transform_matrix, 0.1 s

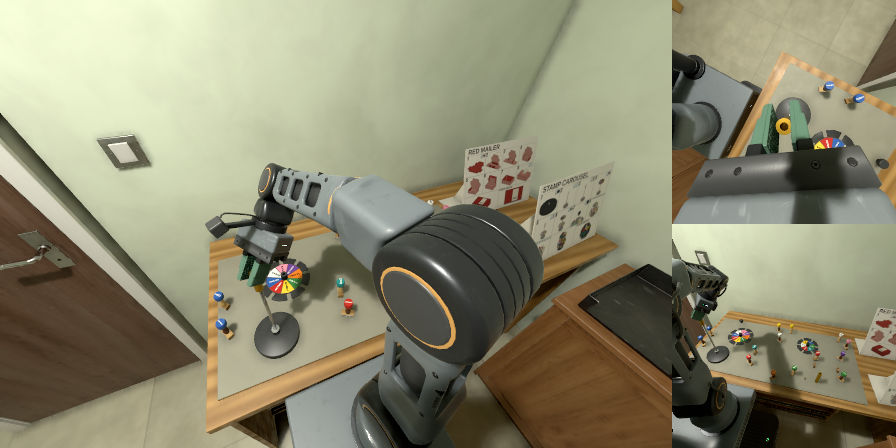R 336 190 291, -38 52 -77, 80 60 1, 17. Base. Camera 18 136 674, 70 -27 -66, -37 -93 0
matrix: -0.459 0.803 -0.379 0.336 0.614 0.595 0.518 0.190 0.642 0.005 -0.767 0.291; gripper: 0.017
base: 0.000 0.000 0.000

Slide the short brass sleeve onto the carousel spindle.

matrix: -0.459 0.804 -0.379 0.336 0.614 0.595 0.518 0.190 0.642 0.005 -0.767 0.286; gripper: 0.000
